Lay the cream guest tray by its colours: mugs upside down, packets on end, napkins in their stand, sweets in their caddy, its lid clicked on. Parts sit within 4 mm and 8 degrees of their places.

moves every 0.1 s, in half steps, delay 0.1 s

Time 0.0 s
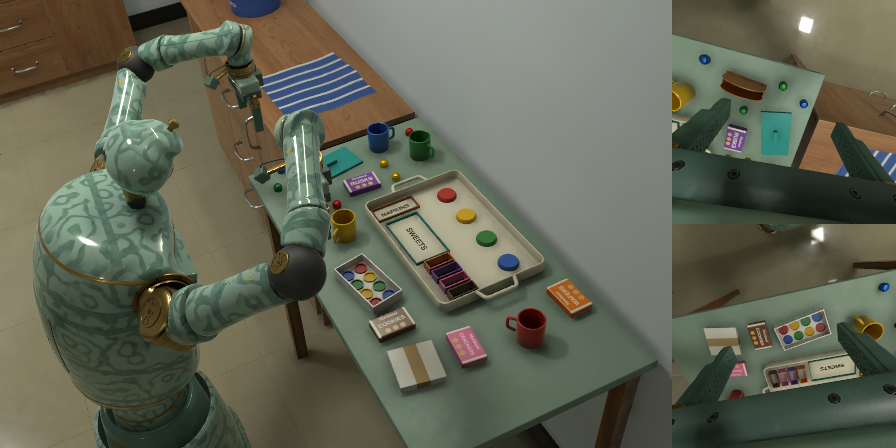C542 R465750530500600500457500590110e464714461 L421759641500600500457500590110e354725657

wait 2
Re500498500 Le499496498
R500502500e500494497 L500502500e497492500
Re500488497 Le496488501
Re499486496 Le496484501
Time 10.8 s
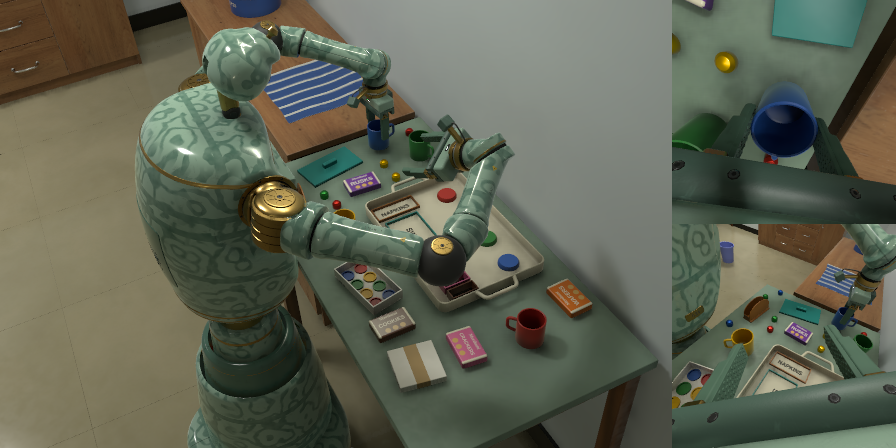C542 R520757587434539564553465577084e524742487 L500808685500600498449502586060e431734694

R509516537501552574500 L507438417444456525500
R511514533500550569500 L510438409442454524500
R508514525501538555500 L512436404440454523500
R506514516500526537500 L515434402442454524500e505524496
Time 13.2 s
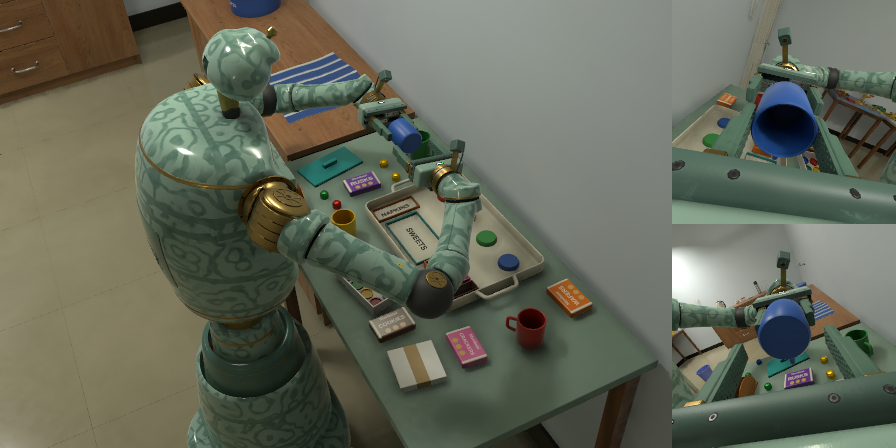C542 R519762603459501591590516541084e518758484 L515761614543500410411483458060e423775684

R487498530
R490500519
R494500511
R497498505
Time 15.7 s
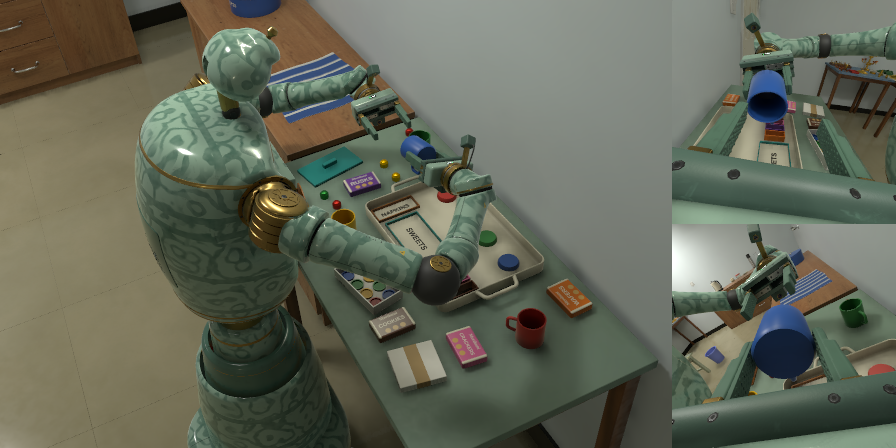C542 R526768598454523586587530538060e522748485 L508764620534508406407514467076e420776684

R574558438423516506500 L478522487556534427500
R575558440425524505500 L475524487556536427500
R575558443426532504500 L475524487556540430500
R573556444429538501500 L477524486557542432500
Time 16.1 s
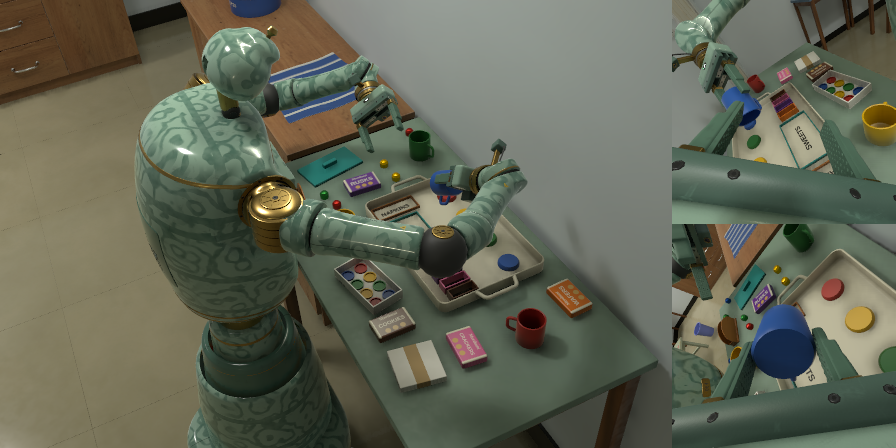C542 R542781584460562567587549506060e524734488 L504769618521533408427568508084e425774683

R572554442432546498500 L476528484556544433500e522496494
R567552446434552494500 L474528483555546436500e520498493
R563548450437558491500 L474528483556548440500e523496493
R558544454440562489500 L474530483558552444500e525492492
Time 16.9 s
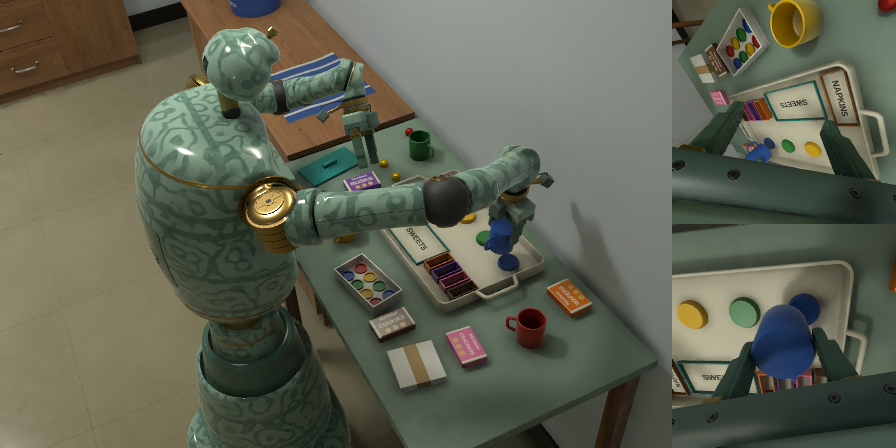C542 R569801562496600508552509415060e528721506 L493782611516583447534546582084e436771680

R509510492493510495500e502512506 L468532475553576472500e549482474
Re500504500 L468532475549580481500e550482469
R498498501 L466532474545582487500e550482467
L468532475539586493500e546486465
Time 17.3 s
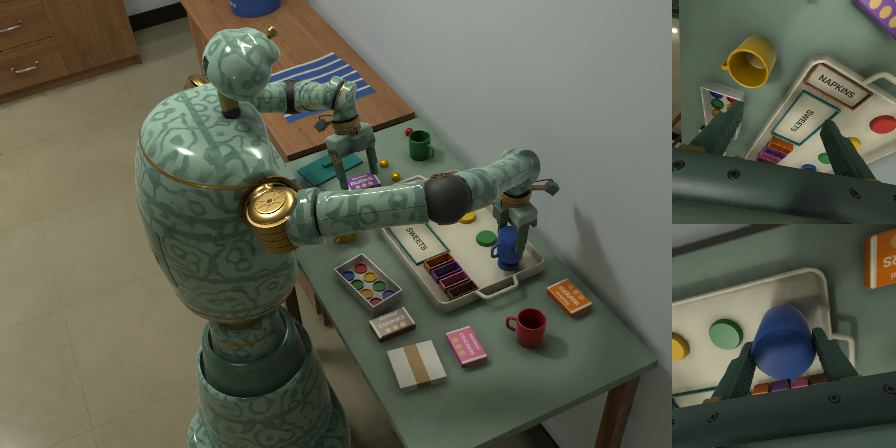C542 R572804560500600500542500409060e528723509 L487789605513596475581504558084e446768675

L470528475533590498500e541492462
L470528475527590503500
L469530474521590506500e529496467
L473530476515578505500e522498473
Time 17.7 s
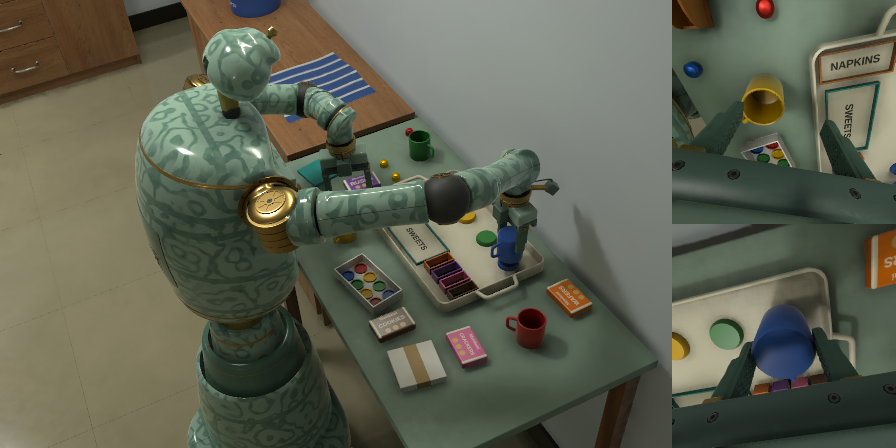C542 R572804560500600500543500409060e528723509 L480795600505600494600495494084e454766667

L480526480508558503500e513502481
L487520488503534503500e504506489
L493510495501514502500
hold
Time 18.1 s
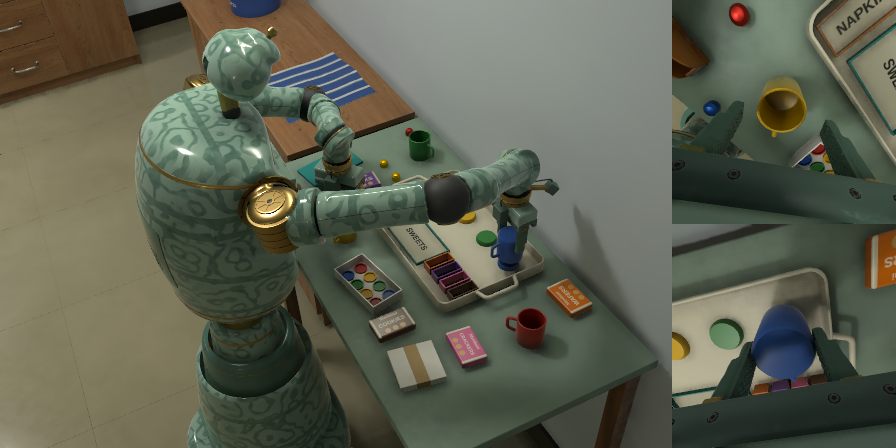C542 R572804560500600500543500410060e528723509 L476801596500600501587500451084e458767662

hold
R497506497499500498500 L499512498
R495514494 L496524498
R495520497499500498500 L496532498
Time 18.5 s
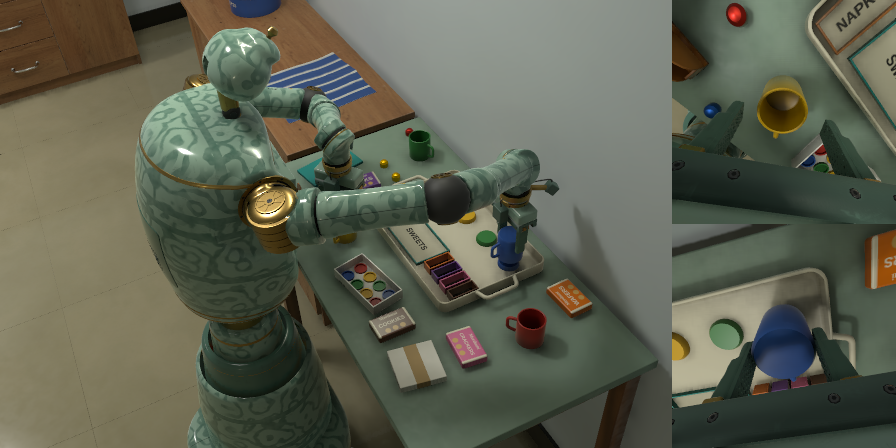C542 R572805560501600500543500410060e528723509 L476803596500600501586500450084e457768662

R497518500 L497534497
R500516500 L499532498
R500512500 L497526500e481530493
R497510500 L497516500500498500500
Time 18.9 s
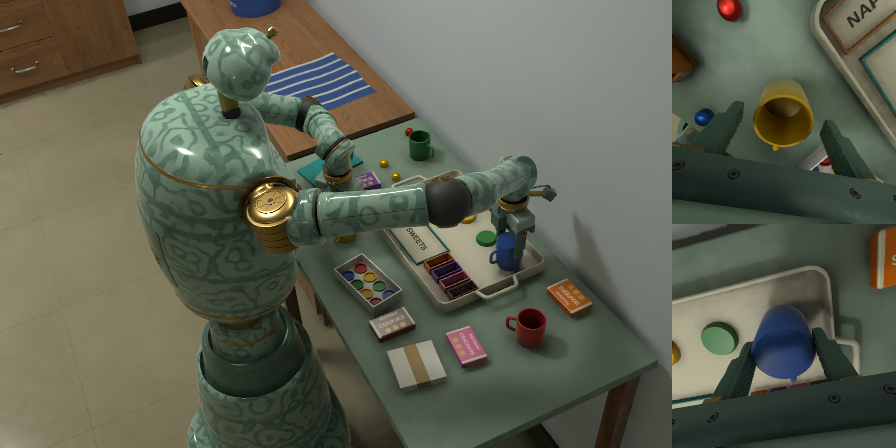C542 R572809559501600499543499410060e528725509 L476810595500600501586501450084e454774661

R497508500 L500510500
hold
hold
R500500500
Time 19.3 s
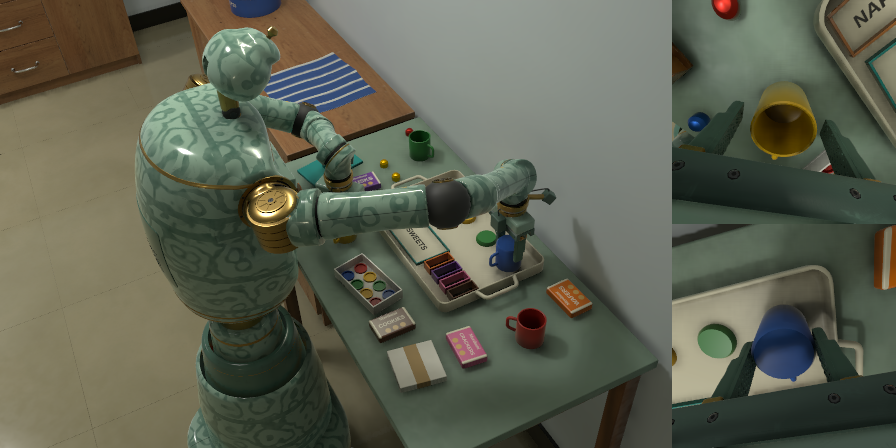C542 R571811559501600499543499410060e528726509 L475813595500600501587501451084e451777660

L500500500500500500469
hold
hold
L499498498
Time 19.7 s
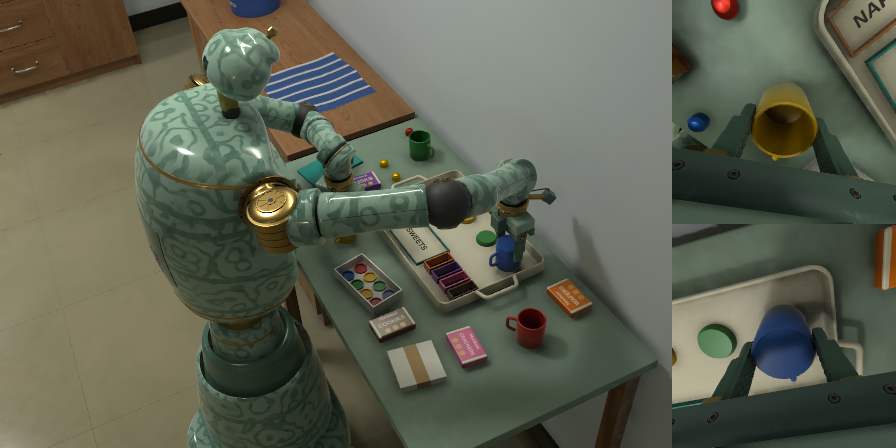C542 R571811559501600499543499410060e528726510 L475813595500600501587501451060e451777660

hold
L499498498500500500491
hold
hold
R500500500500500500516
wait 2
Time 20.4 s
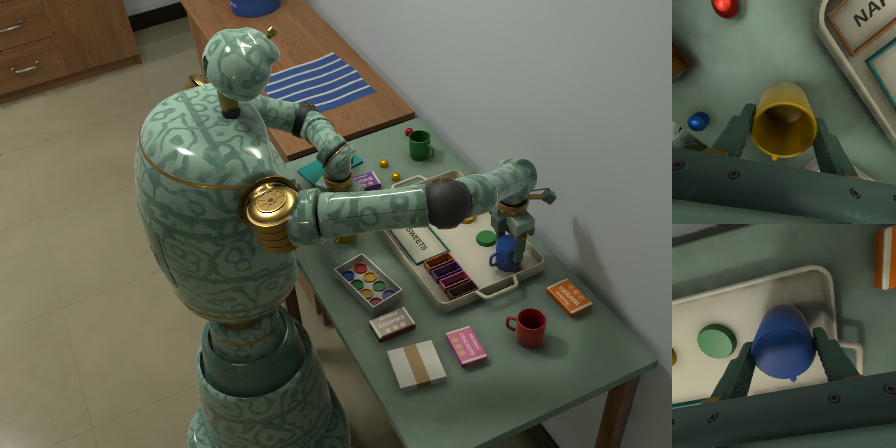C542 R571811559501600499543499410075e528726510 L475813595500600501587501451060e452777660

hold
R499486498 L501488502499500498500
R497466500 L504468502498500494500
R484444509506506510500 L517450504490498477500
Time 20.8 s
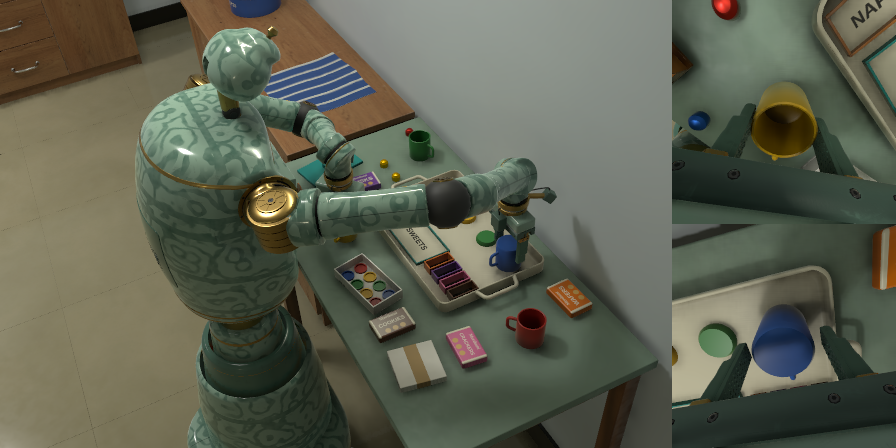C542 R572809559501600499542499409076e528726510 L476811595501600500587500451060e452777660

R463430524519516528500 L539436508479498449500e453536520
R442426537530526543500 L557428514466502431500e403586508
R429430546538532552500 L565424520458506428500e373606494
R423432554541536559508 L569420527451512434500e371586496
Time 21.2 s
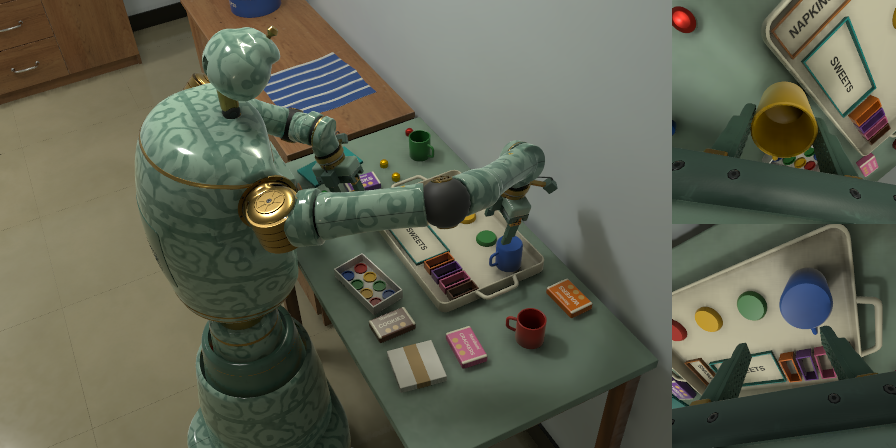C542 R563795565480597517527522406076e528722505 L485797597537591481578459454060e443783663

R420432557541536559500 L571416533447518448500e396550506
R417430560541534559500 L573414535439520466500e435520511
R415430561542534557500 L566418533427520487500e475504508
R419432560540534558500 L559424531420518506500e504498502
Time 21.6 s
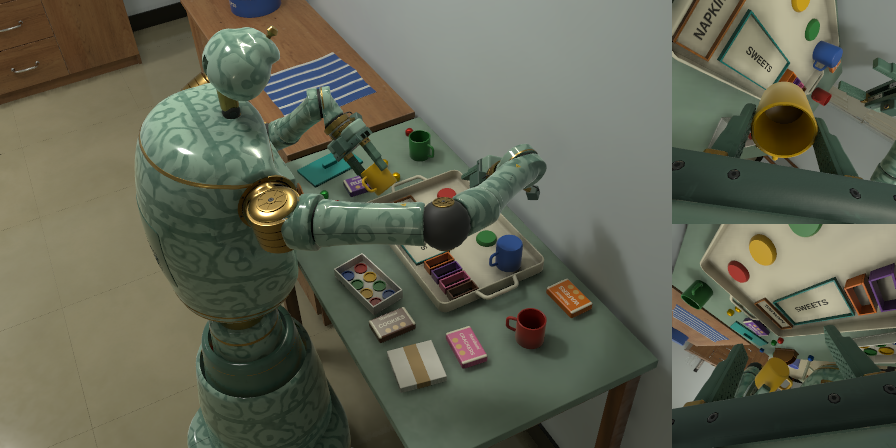C542 R545781578453571552487553416084e527726496 L499780604555560442555422472060e423794664

R424432559543534561500 L552430529416514523500e520496496
R427434556543536561500 L546438526416508531500
R433440551543538561500 L539448524418502537500
R445452540539532554500 L533462522432500535500
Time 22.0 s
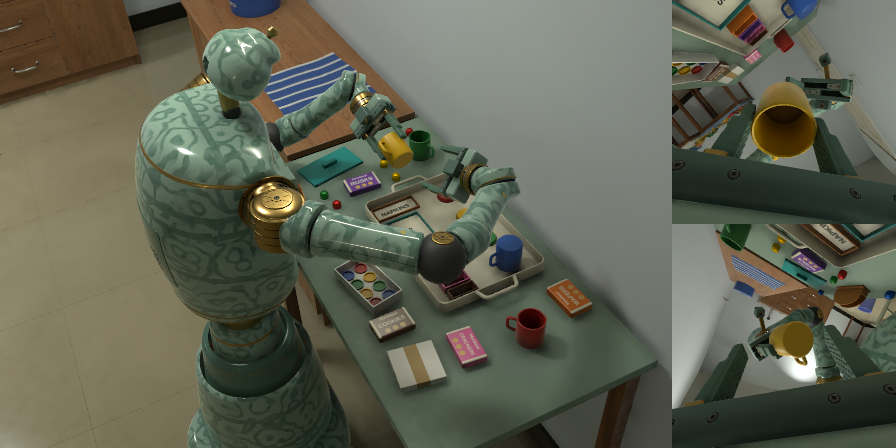C542 R529767591448529581444559443084e523737485 L510766609542522412568428515060e426793664

R460472530530524540500 L526476517451498526500
R475486520518514524500 L518488511472496517500
R488496508506506510500 L507496505488498508500
hold
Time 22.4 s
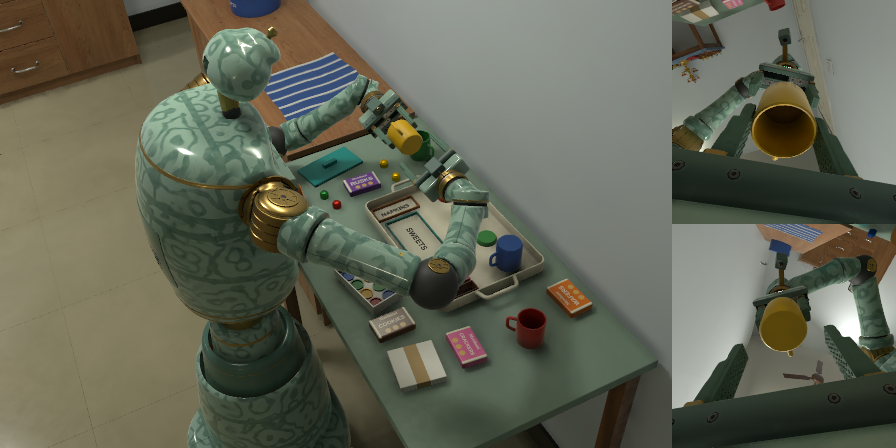C542 R522762597458501591423551463084e520748480 L515762613542501409579449536060e428794661

hold
hold
hold
R493498514
R488498529501500502500
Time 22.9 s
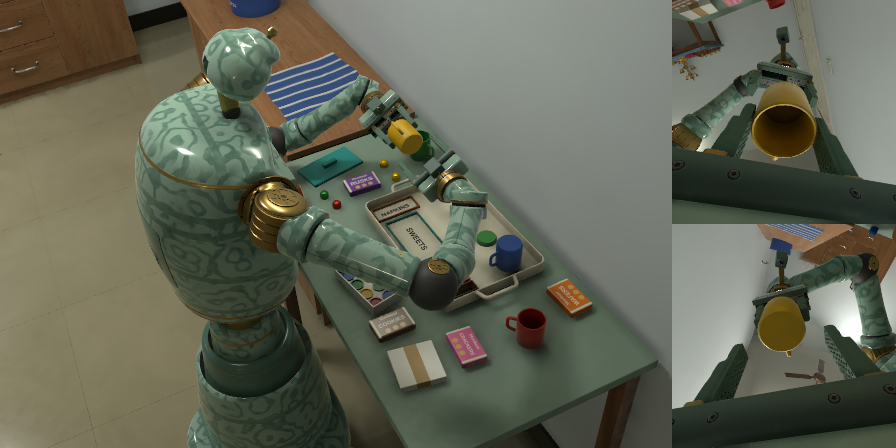C542 R522762597458501591422551463084e520748480 L515762613542500409579450536060e428795660

R485498537
R485498537
R485498532500502500500
R485498526
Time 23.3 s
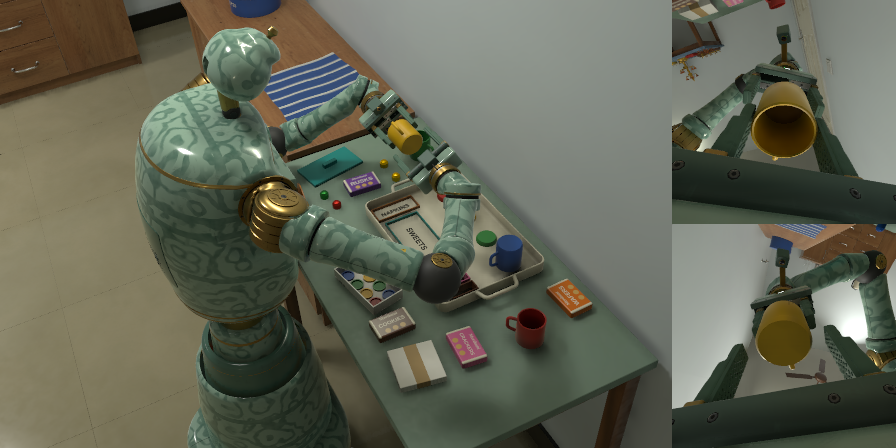C542 R519762605458500591422551463084e521750486 L515762613542500409579450536060e428795660

R490498519
R493498514
hold
hold
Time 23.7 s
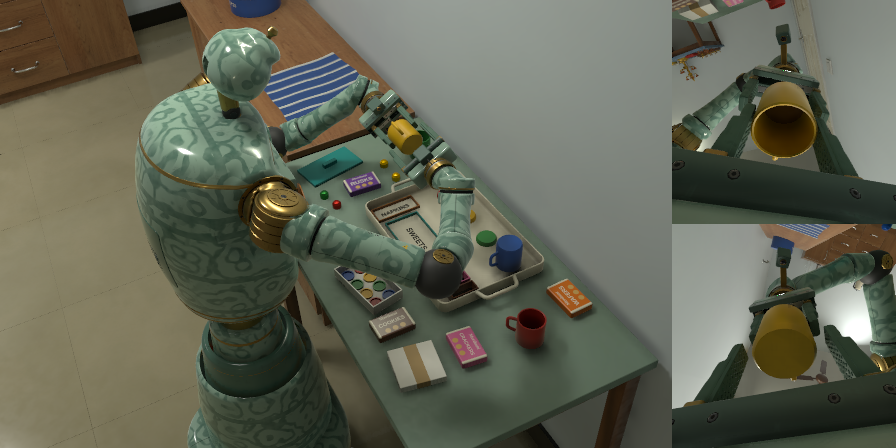C542 R517762609458500591422551464084e522751489 L515762613542500409579450536060e428795660

R499500498500500500469
hold
hold
hold
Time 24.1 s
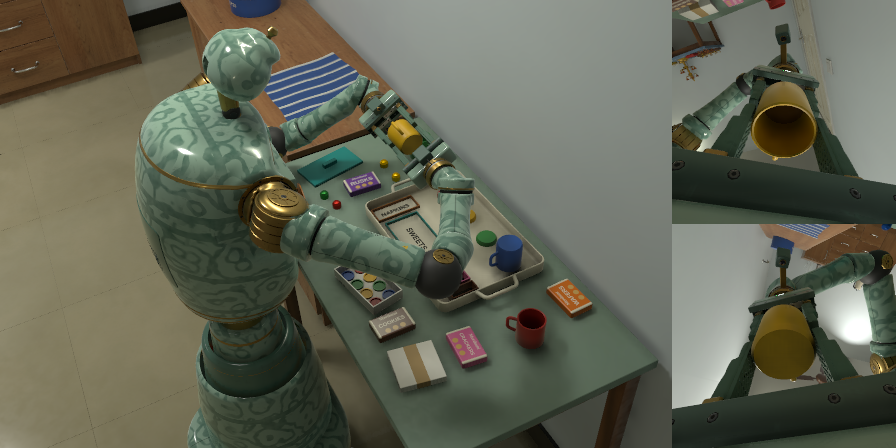C542 R517762608458501591422550464060e522751489 L515762613541500409579450536060e428795660

hold
R499498498500500500492
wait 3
L499500498500500500516
hold
hold
L498498501
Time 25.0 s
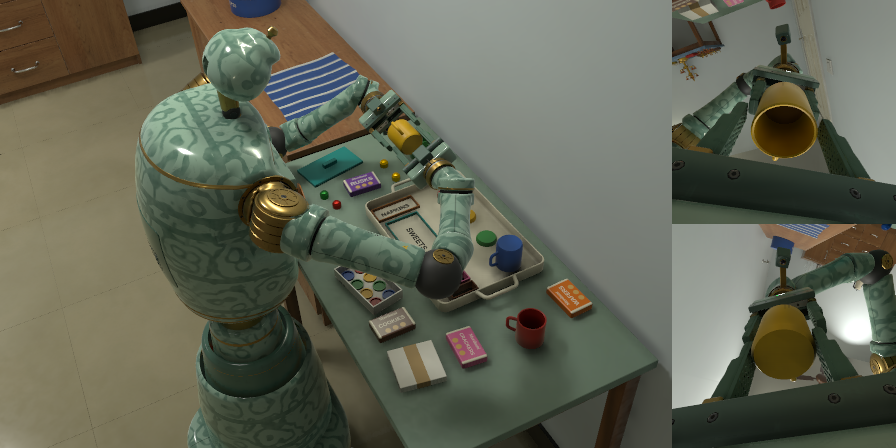C542 R517762608458500591422550464060e522751489 L515762612541500409579450536076e428795660

R500500497 L497498505
R510504484500496494500 L489498523
R519510470498490483500 L483502544503498503500
R526528472493476458500 L493520568520490520500
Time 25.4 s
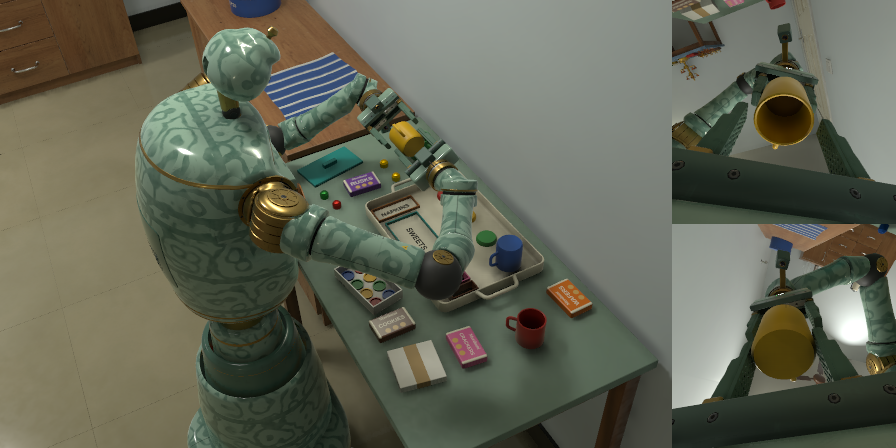C542 R518763606457502590424553462060e522751488 L514762616542501409579450536076e427794662

R531546484489460435500e524448548 L508542586540482540500
R540560494481454424500e529438576 L523558594552474553500e501424584
R547570499473454420500e525434587 L530568596556470558508
R551574498465456424500 L533570593557470559500
